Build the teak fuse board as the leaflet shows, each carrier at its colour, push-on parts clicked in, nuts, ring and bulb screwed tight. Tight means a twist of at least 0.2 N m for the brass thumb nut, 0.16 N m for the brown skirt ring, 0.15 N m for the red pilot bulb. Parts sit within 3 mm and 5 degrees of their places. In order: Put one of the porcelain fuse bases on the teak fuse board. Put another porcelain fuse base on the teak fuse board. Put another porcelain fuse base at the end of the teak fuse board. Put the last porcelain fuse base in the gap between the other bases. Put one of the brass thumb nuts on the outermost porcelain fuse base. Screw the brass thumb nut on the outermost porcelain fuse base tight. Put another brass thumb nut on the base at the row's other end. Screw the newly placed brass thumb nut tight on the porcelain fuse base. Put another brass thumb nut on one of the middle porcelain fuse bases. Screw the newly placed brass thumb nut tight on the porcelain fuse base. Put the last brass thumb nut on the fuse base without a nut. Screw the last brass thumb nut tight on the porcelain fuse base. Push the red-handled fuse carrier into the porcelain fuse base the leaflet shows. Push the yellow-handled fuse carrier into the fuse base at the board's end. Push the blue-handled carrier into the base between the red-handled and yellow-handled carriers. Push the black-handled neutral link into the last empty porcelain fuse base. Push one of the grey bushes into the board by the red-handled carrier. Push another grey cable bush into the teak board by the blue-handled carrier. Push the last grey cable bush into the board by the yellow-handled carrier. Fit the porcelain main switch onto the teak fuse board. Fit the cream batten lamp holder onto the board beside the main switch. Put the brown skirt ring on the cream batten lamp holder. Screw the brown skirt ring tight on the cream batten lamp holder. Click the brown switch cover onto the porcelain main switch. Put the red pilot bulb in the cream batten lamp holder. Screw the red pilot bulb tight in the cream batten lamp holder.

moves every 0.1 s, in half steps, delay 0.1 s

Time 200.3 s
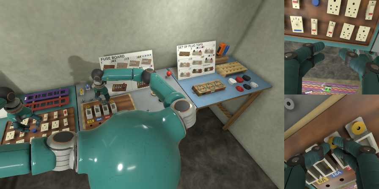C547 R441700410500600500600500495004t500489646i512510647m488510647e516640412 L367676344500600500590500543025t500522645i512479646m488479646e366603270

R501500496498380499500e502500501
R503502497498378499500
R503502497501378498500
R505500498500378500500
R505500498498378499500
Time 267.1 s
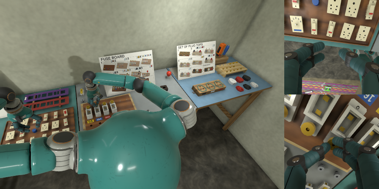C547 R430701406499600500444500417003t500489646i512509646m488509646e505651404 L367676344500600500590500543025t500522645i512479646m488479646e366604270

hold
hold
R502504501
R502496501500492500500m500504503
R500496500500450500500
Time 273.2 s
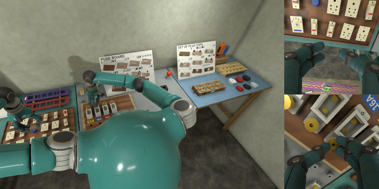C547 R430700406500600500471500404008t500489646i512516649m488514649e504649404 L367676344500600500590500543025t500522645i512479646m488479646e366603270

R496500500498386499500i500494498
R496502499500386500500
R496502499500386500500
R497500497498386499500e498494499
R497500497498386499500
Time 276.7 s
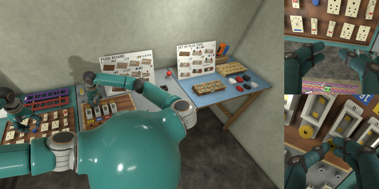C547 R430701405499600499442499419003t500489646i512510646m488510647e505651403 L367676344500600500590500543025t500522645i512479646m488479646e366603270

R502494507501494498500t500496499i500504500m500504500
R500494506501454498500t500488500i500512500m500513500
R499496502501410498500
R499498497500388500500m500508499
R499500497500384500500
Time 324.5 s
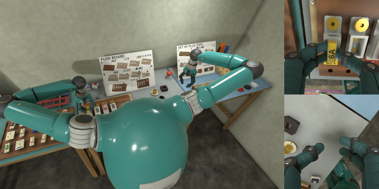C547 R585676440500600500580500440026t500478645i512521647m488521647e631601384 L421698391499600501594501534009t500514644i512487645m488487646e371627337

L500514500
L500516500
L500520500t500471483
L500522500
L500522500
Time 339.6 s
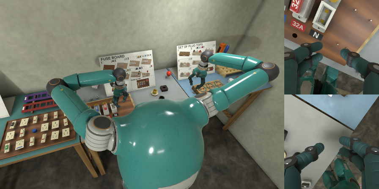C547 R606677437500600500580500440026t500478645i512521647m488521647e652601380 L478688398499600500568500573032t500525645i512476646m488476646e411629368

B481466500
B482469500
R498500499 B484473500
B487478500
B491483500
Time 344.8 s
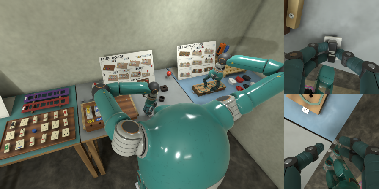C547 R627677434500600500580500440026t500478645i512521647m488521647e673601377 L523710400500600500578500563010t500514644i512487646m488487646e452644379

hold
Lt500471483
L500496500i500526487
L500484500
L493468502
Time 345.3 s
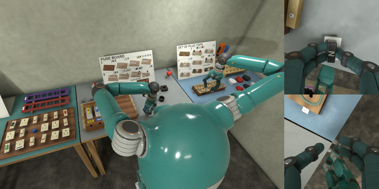C547 R627677434500600500580500440026t500478645i512521647m488521647e673601377 L523710400500600500578500563009t500513644i512487646m488487646e452644379

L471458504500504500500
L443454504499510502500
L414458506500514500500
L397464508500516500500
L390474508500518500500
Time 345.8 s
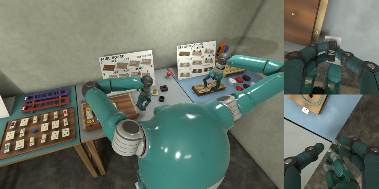C547 R627677434500600500580500440026t500478645i512521647m488521647e673601377 L509699401500600501582500557004t500511643i512490645m488489645e442637374

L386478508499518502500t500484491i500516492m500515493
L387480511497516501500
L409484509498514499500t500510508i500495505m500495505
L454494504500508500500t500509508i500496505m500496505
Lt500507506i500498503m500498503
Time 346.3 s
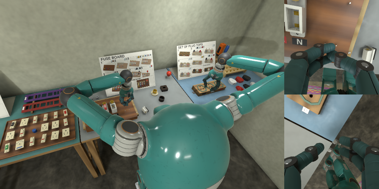C547 R627677433500600500580500440026t500478645i512521647m488521647e673601377 L481694404501600500590499544000t500502642i512496645m488495645e424630355

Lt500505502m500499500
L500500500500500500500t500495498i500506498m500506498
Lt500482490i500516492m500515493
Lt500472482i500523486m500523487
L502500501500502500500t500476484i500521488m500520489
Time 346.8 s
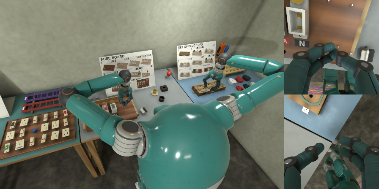C547 R627677434500600500580500440026t500478645i512521647m488521647e673601377 L481694404500600500590500544000t500503643i512498646m488498645e424630355

L503500497500512500500t500483490i500515492m500514493
L505498493500526500500t500489493i500510495m500509495
L509496488500546500500t500497496i500503497m500503497
L513494483500566500500t500512501i500488501m500488501
L517494478499582502500t500524503i500479502m500478503
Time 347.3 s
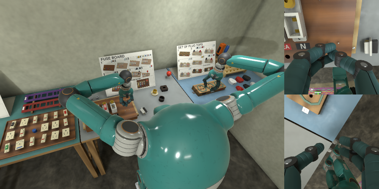C547 R627677434500600500580500440026t500478645i512521647m488521647e673601377 L483693401501600500599499513000t500503641i512498644m488497644e424630355

L518494475499592502500t500524503i500477502m500477503
L519494473500598500500i500483502
L518494475500598500500m500493500
L517496477500594500500t500501501i500497500m500498500e501492503
L517498477499588502500
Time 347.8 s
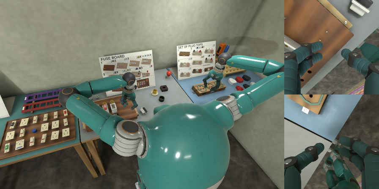C547 R627677434500600500580500440026t500478645i512521647m488521647e673601377 L488692395500600500579500439034t500527644i512475647m488475647e424630355

L514500480499574502500
L512502485500558500500
L508504490498536499500t500499500i500501500m500501500
L505506491498518499500
L504504495500508500500
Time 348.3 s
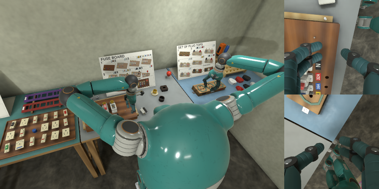C547 R627677434500600500580500440026t500478645i512521647m488521647e673601377 L491692391500600500537500407033t500525645i512475647m488475647e425629356

hold
L500500500
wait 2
B491500500
B477501500
B463501500
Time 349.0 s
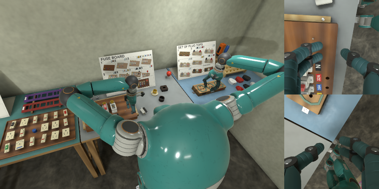C547 R627677433501600499580499440026t500478645i512521647m488521647e674601373 L491693389500600500535500406032t500525645i512476647m488476647e426630352

B458501500
B464501500
B479501500
hold
hold
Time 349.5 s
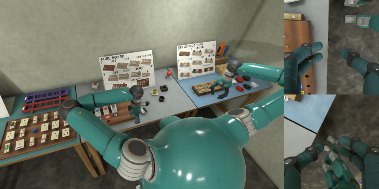C547 R634676414500600500580500440026t500478645i512521647m488521647e679601359 L498692371500600501535501406032t500525645i512476647m488476647e431630338

hold
hold
hold
hold
hold
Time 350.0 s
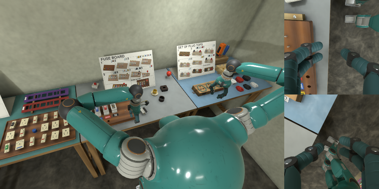C547 R633677416500600500580500440026t500478645i512521647m488521647e679601360 L497692373500600500535501406032t500525645i512476647m488476647e431630339

hold
hold
L502500501
L512498507
L526494512
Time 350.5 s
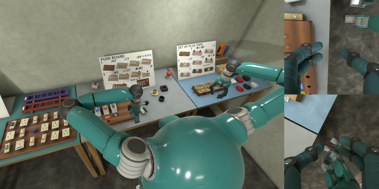C547 R633677416500600500580500440026t500478645i512521647m488521647e679601360 L497692373500600500535500406032t500525645i512476647m488476647e431630339

L544490521
L556490527
L556494527
L547498524500498500500
L530504516
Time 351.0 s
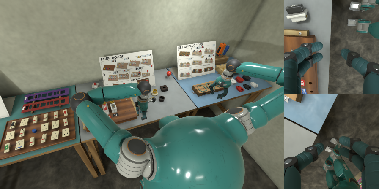C547 R633677416500600500580500440026t500478645i512521647m488521647e679601360 L509691379500600500535500406032t500525645i512476647m488476647e440630350

L516508508
hold
hold
hold
R483504506503488497500t500491500i500508500m500508500 L486498492500494500500
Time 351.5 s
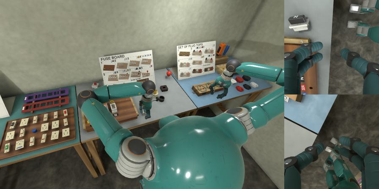C547 R633677416500600500580500440026t500478645i512521647m488521647e679601360 L513691381500600500535500407032t500525645i512476647m488476647e444631353

R462508511508474495500t500483500i500517500m500517500 L468494484500486500500
R435512518513456494500t500483500i500517500m500517500 L443488474501474498500
R414514525518442492500 L425484466501466498500
R394520531524428492500 L410480455500458500500
R382524535527418495500 L399478451498452499500
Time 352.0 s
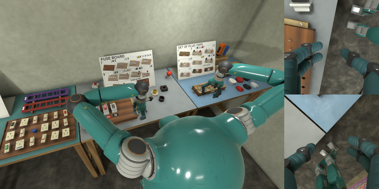C547 R620679420503599509594500467059t500461646i512538647m488538647e677609370 L502689376500600501551500414032t500525645i512476647m488476647e434629343

R376524535530414500500 L393478449498450499500e438462381
R376524528530414505500 L394478447500450500500
R377526520529414509500e465550547 L394478447500450500500
R378526512527414512500 L394478447498452499500
R376526500525414518500 L393476449497452501500
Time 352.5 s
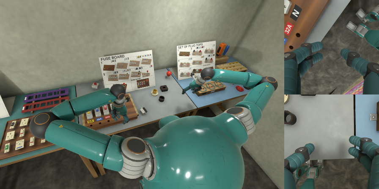C547 R584686429481592533586500550063t500459645i512539647m488539647e666630390 L471683361501600501586500450032t500525645i512476647m488476647e418618303

R378530488519414522500 L393478449499450502500
R380530478516414525500 L395478450500450500500
R382528468513414528500 L396480448500450500500
R388528462508416529500 L402482453500454500500
R395526461504420529500 L409486457500460500500
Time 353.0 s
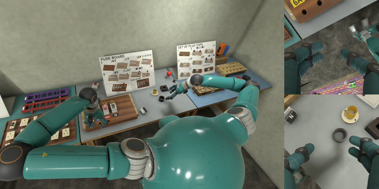C547 R550692423440579515524500597063t500459645i512539647m488539647e657645398 L443677347501600501600500493032t500525645i512476647m488476647e422607273

R398528459498422527500 L423492465500466500500
R400530460496424526500 L438498470499472502500
R413528465493434523500 L458504480499482502500
R431526472494448517500 L476506489500490500500
R456520481496466511500 L489506494
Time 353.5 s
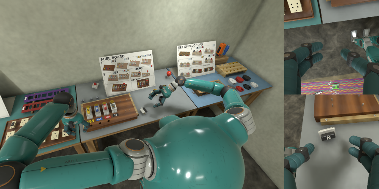C547 R526699412428563471463501593063t500459645i512539647m488539647e639660403 L427676339500600501598500518032t500525645i512476647m488476647e426603265

R476518489500482506500
R493510497501494503500
R498506499
hold
hold
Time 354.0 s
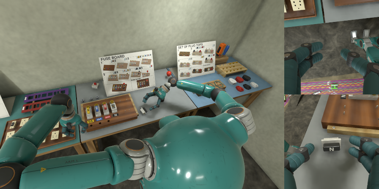C547 R520702409431559458448500586063t500459645i512539647m488539647e629666404 L425676338500600501598499520032t500525645i512476647m488476647e426603265

hold
hold
hold
R502500501
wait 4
R498504499
R496510499
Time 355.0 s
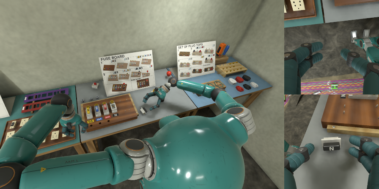C547 R520702409431559458448500586063t500459645i512539647m488539647e629666404 L425676339500600501598500520032t500525645i512476647m488476647e426603265

R495512496500498500500
R495510496
R495510496
R494510498
R494510498
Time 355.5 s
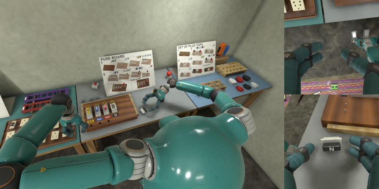C547 R519705409431559458448500585063t500459645i512539647m488539647e628667404 L425676339500600501598500520032t500525645i512476647m488476647e426603265

R495510496
R495510496498498499500
R494510498
R494508498
R495510496
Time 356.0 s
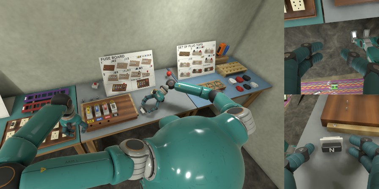C547 R517708408432559457447501585063t500459645i512539647m488539647e626669404 L425676338500600501598500520032t500525645i512476647m488476647e426603265

R495510496
R495510496
R495510496
R495510496
R493508497
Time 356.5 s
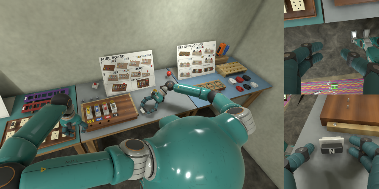C547 R516710407432559457447501585063t500459645i512539647m488539647e625670403 L425676338500600501598500520032t500525645i512476647m488476647e426603265

R493508497
R493508495
R493508495
R493508495
R496506499
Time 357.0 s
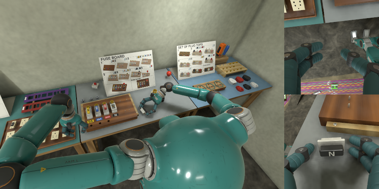C547 R514712406432559457447501585063t500459645i512539647m488539647e623671403 L425676338500600501598500520032t500525645i512476647m488476647e426603265

hold
hold
R500504500t500505500i500495500m500495500
hold
Rt500505500i500495500
Rt500505500i500495500m500495500
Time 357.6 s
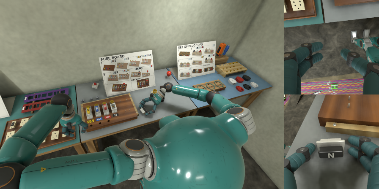C547 R513713406431558457447500585056t500463645i512536647m488538646e623672403 L425676338500600501598500520032t500525645i512476647m488476647e426603265

Rt500505500i500495500
Rt500505500i500495500m500499500
Rt500505500i500495500m500501500
Rt500505499i500496499m500496500
R503504499t500515496i500487497m500487498
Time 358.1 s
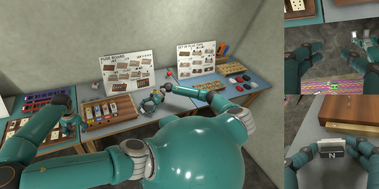C547 R513713406431558457447500585050t500468646i512532647m488538646e623672403 L425676338500600501598499520032t500525645i512476647m488476647e426603265

Rt500525491i500479494m500478496
Rt500527490i500476493m500478495
Rt500527490i500473492m500481496
Rm500481496
hold
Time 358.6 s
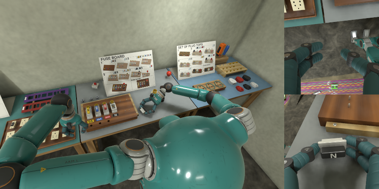C547 R514713405431558457447500585044t500471645i512532647m488532646e623672403 L425676338500600501598500520032t500525645i512476647m488476647e426603265

hold
R501486498
R500468500501502498500
R501454503504520495500
R503458503504538489500
R506474500505548487500
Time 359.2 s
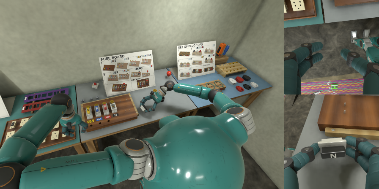C547 R514706406429561465455500589043t500471645i512531647m488532646e625668404 L425676339500600501598499520032t500525645i512476647m488476647e426603265

R503488497503552486500
R501496496501554485500e512488502
R499494497502558484500
R501496498500564483500
R500494500498568482500
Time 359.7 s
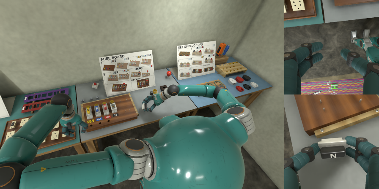C547 R515704406431572502503500600043t500471645i512531647m488532646e630662406 L425676339500600501598499520032t500525645i512476647m488476647e426603265

R497494501495578479500
R497492503491588478500
R497494503485594477500
R497496501482596480500e382500502
R499496502479594481500e392456515
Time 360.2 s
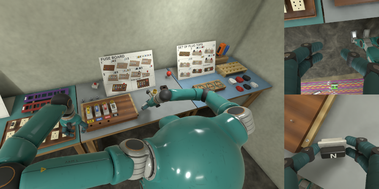C547 R515703407462585536571502570043t500471645i512531647m488532646e610668406 L425676338500600501598500520032t500525645i512476647m488476647e426603265

R500496506476594485500e406422522
R499492508474594490500e425408519
R500496506474594496500e444412513
R501494509473594503500e463434507
R503496510474594507500e481458506
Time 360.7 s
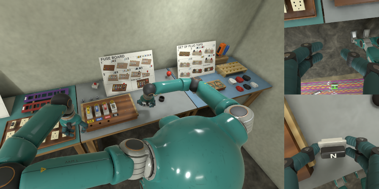C547 R516702409504596527598501482043t500471645i512531647m488532646e587648410 L425676338500600501598500520032t500525645i512476647m488476647e426603265

R503496510474594512500e497488503
R504496508477594515500e513512500
R506498507480594518500
R508500507483592522500
R507502509487588523500
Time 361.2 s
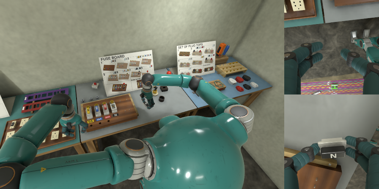C547 R517701410504600503557500418043t500471645i512531647m488532646e588648411 L425676339500600501598500520032t500525645i512476647m488476647e426603265

R506502507493582523500
R506514507497562518500
R505530504498536510500 L500500500
R503532503499516504500
R502526501499504502500
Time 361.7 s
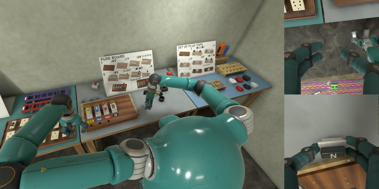C547 R518706412489599499504500400043t500471645i512531647m488532646e599657410 L425676339500600501598499520032t500525645i512476647m488476647e426603265

R500516500
hold
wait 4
R498502499
R498506499
R500510500
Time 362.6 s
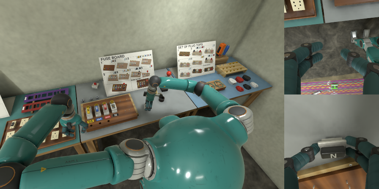C547 R518708412488599499504500400043t500471645i512531647m488532646e599658410 L425676339500600501598500520032t500525645i512476647m488476647e426603265

R500510500
R500510500
R500510500
R500510500
R500508500
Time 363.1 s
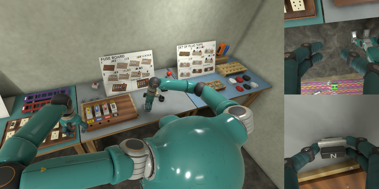C547 R518711412488599499504500400043t500471645i512531647m488532646e600660409 L425676339500600501598500520032t500525645i512476647m488476647e426603265

R502510501
R502510501
R500510500
R500500500
hold
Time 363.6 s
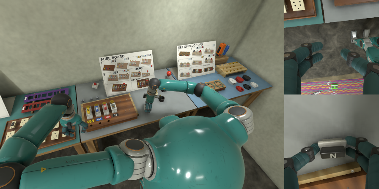C547 R518713412488599499504500400043t500471645i512531647m488532646e600660409 L425676338500600501598500520032t500525645i512476647m488476647e426603265

hold
R500500500
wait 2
R499500502t500518495i500482495m500488498
Rt500504499i500496499m500497499
R500498500t500499500i500501500m500501500
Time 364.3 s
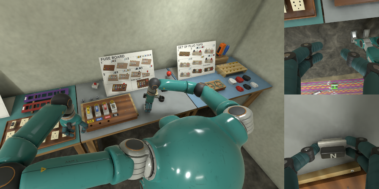C547 R518712412488599499504500400044t500471645i512531647m488532646e600660409 L425676339500600501598499520032t500525645i512476647m488476647e426603265

Rt500498500i500502500m500502500
Rt500497500i500503500m500503500
Rt500494500i500505500m500505500
Rt500491500i500506500m500507500
Rt500493501m500504501
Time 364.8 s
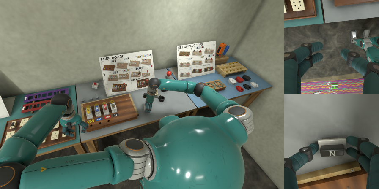C547 R518712412488599499504500400052t500466645i512535647m488536646e600660409 L425676339500600501598500520032t500525645i512476647m488476647e426603265

Ri500502500
Rt500499500
hold
hold
R500484500 L515502512
R502464501 L531506525500502500500
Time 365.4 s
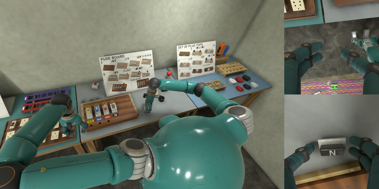C547 R518712412488599499504500400062t500460645i512539647m488540647e600660409 L425676339500600501598500520032t500525645i512476647m488476647e426603265

R508440501500502500500 L551512541
R523426500501504498500 L569516554500504500500
R561430504501508498500 L585518568500504500500
R595446504499510497500 L597520577500506500500
R616462503498512495500 L602520581
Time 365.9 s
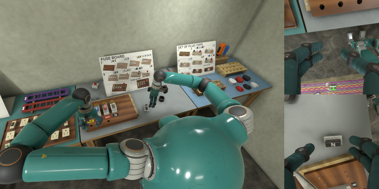C547 R530695412489599501499501400062t500460645i512539647m488540647e610652412 L446681355500600501599500516032t500525645i512476647m488476647e418614285

R621466503500512496500 L604520582500504500500e494550635
R623472503500514496500 L603522579500506500500e510544638
R623474503498514495500 L601522578500506500500e524542635
R623478503498512495500 L603524579500506500500e537542634
R620474505499512497500 L602520581e548534627
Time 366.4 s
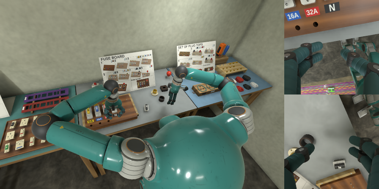C547 R560687413492600502488501401062t500460645i512539647m488540647e634647409 L470686374500600500599500512032t500525645i512476647m488476647e420624315

R623474503498512495500 L603522579500504500500
R621476503498512495500 L601522578500506500500
R620474505500512496500 L600520580502506501500
R622476505500514496500 L601522578503506499500
R623474503498514495500 L598524575
